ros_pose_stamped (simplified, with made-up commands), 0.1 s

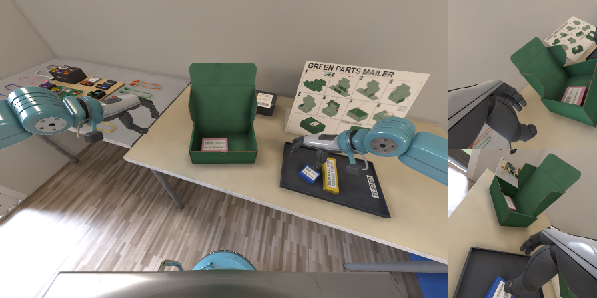R 454 -281 885, 0 0 -100, 79 61 0, 69, tips 15 7 125, 21 89 126, 4 93 125. L 521 240 993, 26 -24 -93, -83 44 -35, 42, tips 15 -19 124, 21 -75 125, 4 -75 125. Base. Head 0 52. Camera 158 0 1318, 62 0 -79, 0 -100 0
right_pose: {position: {x: 0.4538, y: -0.2810, z: 0.8848}, orientation: {x: 0.440, y: 0.898, z: 0.002, w: 0.001}}
right_gripper: {position: 0.0691}
right_thumb: {thumb_x: 0.0153, thumb_y: 0.0067, thumb_z: 0.1248}
right_index: {index_x: 0.0212, index_y: 0.0888, index_z: 0.1257}
right_middle: {middle_x: 0.0042, middle_y: 0.0927, middle_z: 0.1253}
left_pose: {position: {x: 0.5213, y: 0.2403, z: 0.9932}, orientation: {x: -0.502, y: 0.846, z: -0.174, w: 0.052}}
left_gripper: {position: 0.0416}
left_thumb: {thumb_x: 0.0150, thumb_y: -0.0185, thumb_z: 0.1242}
left_index: {index_x: 0.0211, index_y: -0.0751, index_z: 0.1253}
left_middle: {middle_x: 0.0041, middle_y: -0.0751, middle_z: 0.1253}
base: {forward: 0.0000, left: 0.0000, turn_left: 0.000}
head: {pan: 0.001, tilt: 0.905}

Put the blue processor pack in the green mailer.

right_pose: {position: {x: 0.4338, y: -0.3197, z: 0.8716}, orientation: {x: 0.419, y: 0.908, z: 0.002, w: 0.001}}
right_gripper: {position: 0.0783}
right_thumb: {thumb_x: 0.0152, thumb_y: -0.0002, thumb_z: 0.1247}
right_index: {index_x: 0.0212, index_y: 0.0932, index_z: 0.1255}
right_middle: {middle_x: 0.0042, middle_y: 0.0925, middle_z: 0.1253}
left_pose: {position: {x: 0.5213, y: 0.2404, z: 0.9933}, orientation: {x: -0.502, y: 0.846, z: -0.174, w: 0.052}}
left_thumb: {thumb_x: 0.0151, thumb_y: -0.0184, thumb_z: 0.1242}
left_index: {index_x: 0.0211, index_y: -0.0747, index_z: 0.1253}
left_middle: {middle_x: 0.0041, middle_y: -0.0753, middle_z: 0.1253}
base: {forward: 0.0000, left: 0.0001, turn_left: 0.000}
